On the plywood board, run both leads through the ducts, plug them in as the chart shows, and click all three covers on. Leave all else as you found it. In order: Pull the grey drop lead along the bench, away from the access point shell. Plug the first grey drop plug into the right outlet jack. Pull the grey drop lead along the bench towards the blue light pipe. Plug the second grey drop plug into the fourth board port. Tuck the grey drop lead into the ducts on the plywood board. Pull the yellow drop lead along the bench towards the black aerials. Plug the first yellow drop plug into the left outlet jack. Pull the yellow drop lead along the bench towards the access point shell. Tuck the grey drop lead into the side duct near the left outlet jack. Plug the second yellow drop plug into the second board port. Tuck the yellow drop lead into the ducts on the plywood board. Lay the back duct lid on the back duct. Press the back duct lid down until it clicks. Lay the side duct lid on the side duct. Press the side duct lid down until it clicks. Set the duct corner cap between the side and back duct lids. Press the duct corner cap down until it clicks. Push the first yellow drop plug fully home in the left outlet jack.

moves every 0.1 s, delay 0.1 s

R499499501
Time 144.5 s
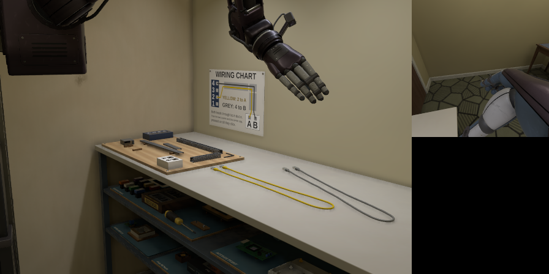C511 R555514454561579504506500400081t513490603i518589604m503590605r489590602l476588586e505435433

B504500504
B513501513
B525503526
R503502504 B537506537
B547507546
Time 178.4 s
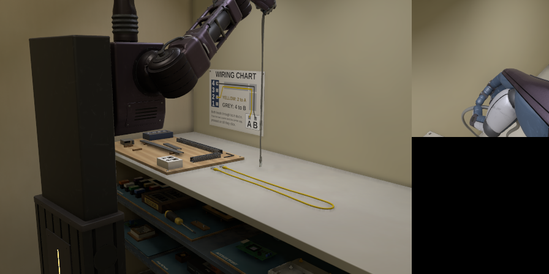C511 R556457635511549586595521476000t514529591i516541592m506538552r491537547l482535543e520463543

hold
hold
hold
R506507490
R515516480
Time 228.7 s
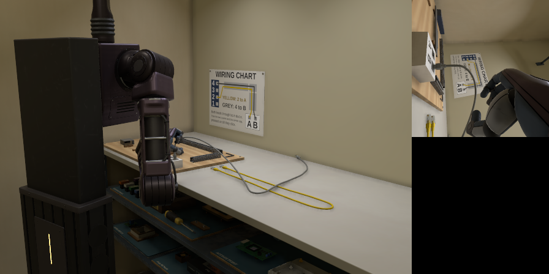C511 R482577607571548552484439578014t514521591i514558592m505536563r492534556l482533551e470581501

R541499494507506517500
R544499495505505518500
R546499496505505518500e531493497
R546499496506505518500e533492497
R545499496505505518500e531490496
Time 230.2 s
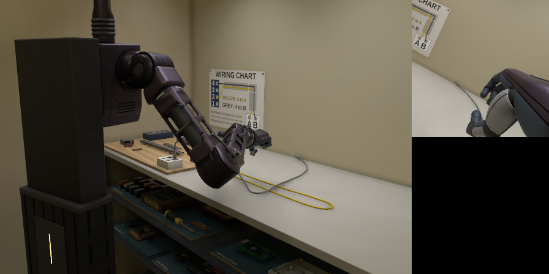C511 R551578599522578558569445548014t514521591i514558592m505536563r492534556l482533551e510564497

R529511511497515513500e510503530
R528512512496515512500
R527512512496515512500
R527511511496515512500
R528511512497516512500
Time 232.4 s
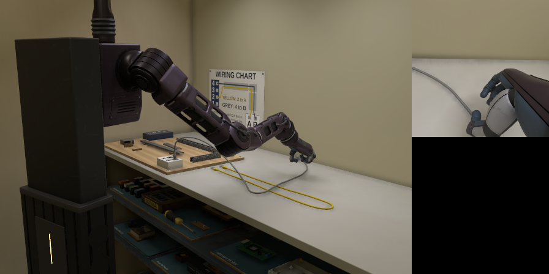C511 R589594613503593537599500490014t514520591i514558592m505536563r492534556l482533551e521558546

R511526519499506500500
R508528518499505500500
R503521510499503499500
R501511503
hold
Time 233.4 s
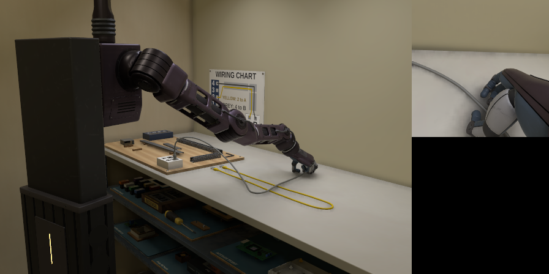C511 R593606619506593535599500483014t514520591i514558592m505536563r492534556l482533551e520550561

R499503500
R499503500
R499499500
hold
R499499500
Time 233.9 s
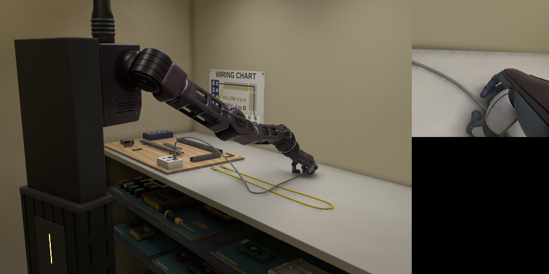C511 R593606619506593535599500483014t514520590i514558591m505536563r492534556l482533551e520550561

hold
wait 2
Rt500505500i500495500
hold
R499500499i500495500
Ri500495500
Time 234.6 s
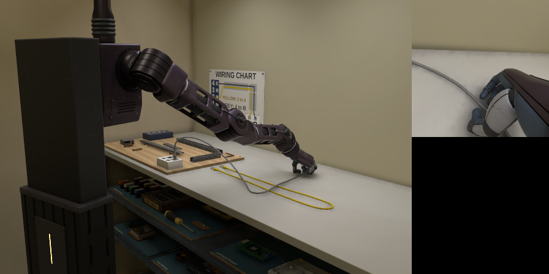C511 R593606620506593535599500483009t514524590i515554592m505536563r492534556l482533551e520550561

Ri500495500
Rt500501500i501495500
R499500500t500502500i501495500
Rt500503500i501495500
R498500500t500503500i500495500
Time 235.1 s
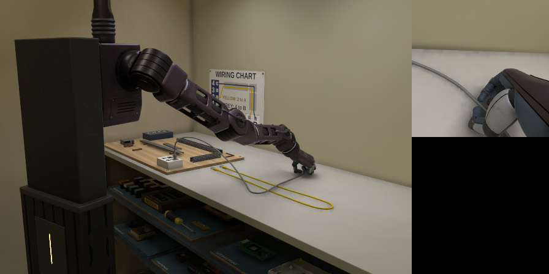C511 R594606619506593535599500483003t515527590i516547592m505536563r492534556l482533551e520550561

Rt500504500i500495499
Rt500504500i501495499
Rt500504500
Rt500504500i501495498
Rt500501500i500498499l500500499
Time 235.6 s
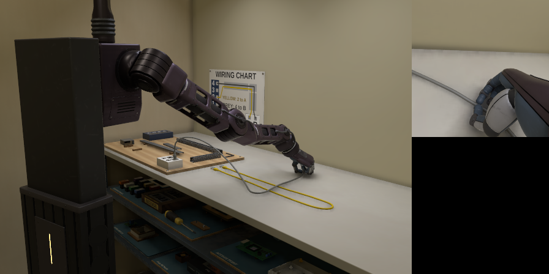C511 R593606619506593535599500483000t515530591i516543592m505536563r492534556l482533551e520550561

Rt500504498i500496497m500500498r500500498
Rt501505497i501494496m500500497l501500498
Rr500500497l501500498
Rm500500497l501500498
Rt500505498m500500497r500500498l500500498
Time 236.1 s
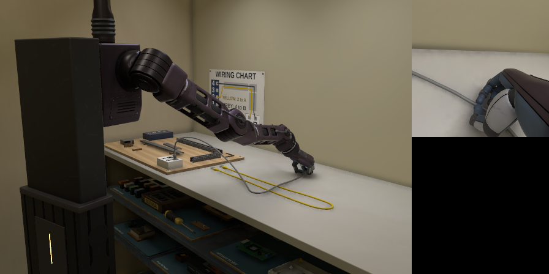C511 R593606619506593535599500483000t515530590i517543592m505537560r492534554l482533549e520550561

Rr500500498l500500498
Rm500500497r500500498l500500498
R498499500t500506498i500494496r500500498l500500498
R493492499500499500500t501510496i501491494m500500498r500500498
R487486497500497500500t501511495i502489493m500500498r500501498l500501498
R481485495500496500500t501509496i502491494r500501498
R476488494500495500500t501510495i502489493m500501498
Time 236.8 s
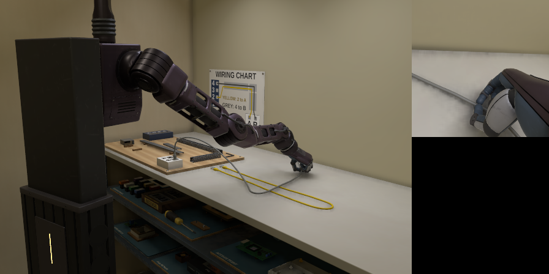C511 R591604619505593535599500485000t515530590i516543592m505537555r492534550l482533545e519554556

R473491494500494500500t501511494i502489492r500501498l500501499
R471493495500494500500
R470495495500494501500i502489492l500501499
R471497495500493500500r499501499
R471498496500492500500
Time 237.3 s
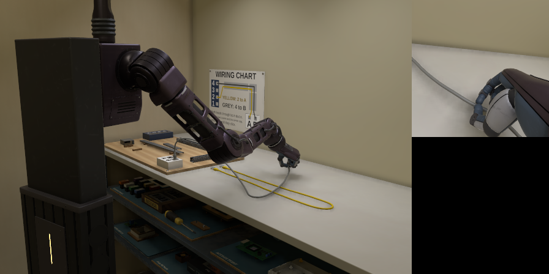C511 R577599616502593535600500495000t515530590i516543592m505538553r492535547l482535543e515564544

R471500498500492501500
R471500499500492501500
R473501499500493500500t501509495i502490493
R483501499500495500500t501506497i502493495m500500499
Rt500505498i501494496
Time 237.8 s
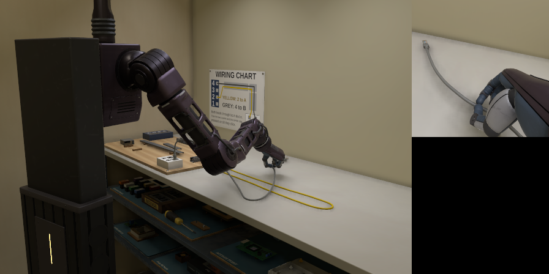C511 R564599615497594535600500508000t515530590i516543592m505538553r491536547l482535543e510570536

R499499500m500501500
Rm500500501
Rr500500501
R500499499
R504499489500499500500
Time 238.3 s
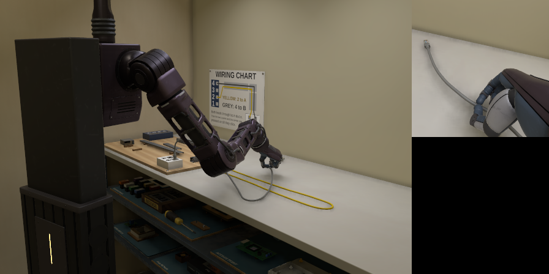C511 R561600614496593535599501511000t515530590i516543592m505538553r491536547l482535543e510570535

R508499476500497500500e508497474
R509500469500496500500e509496467
R510499467500496500500
R511499469500496500500
R513499470500497500500
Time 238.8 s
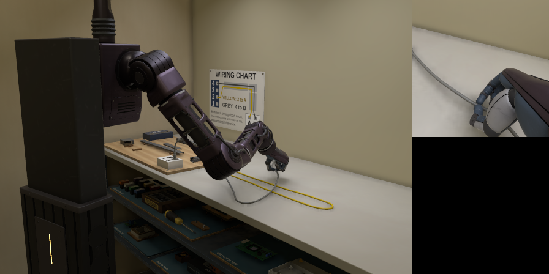C511 R565600603494594535599501515000t515530590i516543592m505538553r491536548l482535543e513569523

R514500471500497500500
R516501471499497500500
R517500471499497500500
R516500471499497499500
R515502472
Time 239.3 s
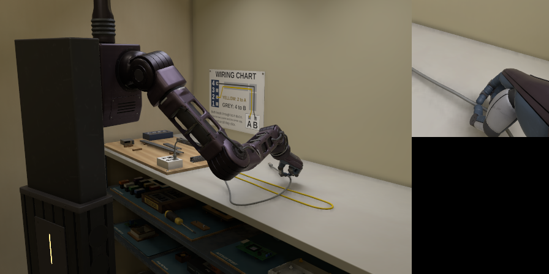C511 R573600587492594534598501521000t515530590i516543592m505538553r491536548l482535543e517564510

R514504474499498500500
R510508482
R506511491
R502509496
hold
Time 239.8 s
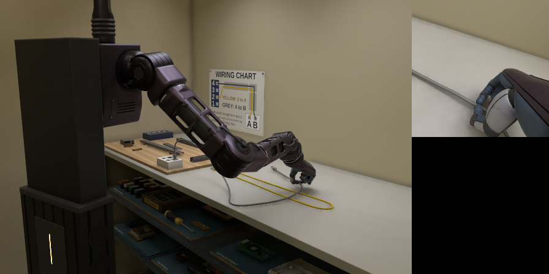C511 R580603576491594533597501524000t515529590i516543592m505538553r491536548l482535543e518560503

R499500500
R499500501
hold
Rt500503498i500498497m500500502r500500501l501499502
Rt500497500i499507499m500498504r500500503l501499503
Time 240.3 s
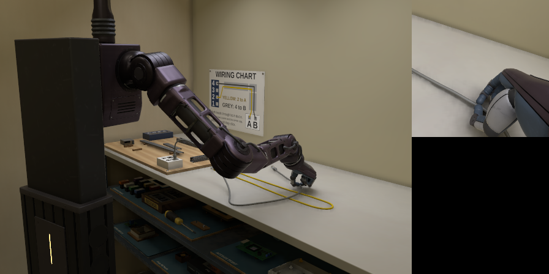C511 R580604575491594533597501524000t515529590i516543592m505538553r491536548l482535543e518560503

Rt500492501i499513499m500498506r501497505l501497505
Rt499491501i498514500m500500507r500498506l500499505
Rt500494500i499509500r500499504
Rm500501503r500501503l500500502
Rr500500501
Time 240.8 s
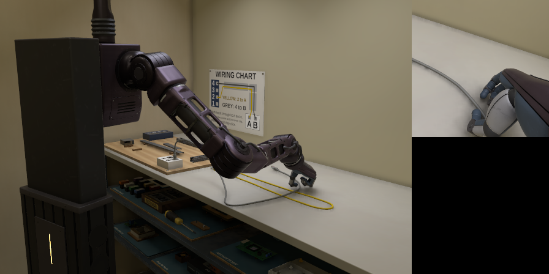C511 R580604575491594533597501524011t514522591i514556591m505536560r492533554l482533548e518560503

Rr500500501
hold
hold
R499486501501500500500
R499472502502500500500
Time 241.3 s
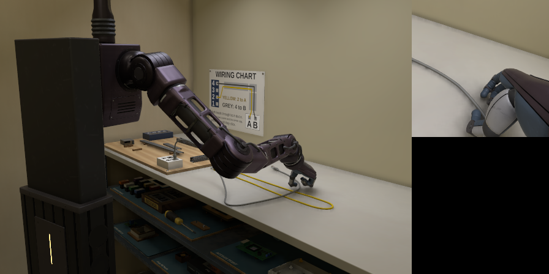C511 R580604575491594533597501524014t514521590i514558591m505537562r492534555l482533550e518560503

R499461504504500501500e509486492
R499459506506500502500e510485493
R499472504
R499490502
hold
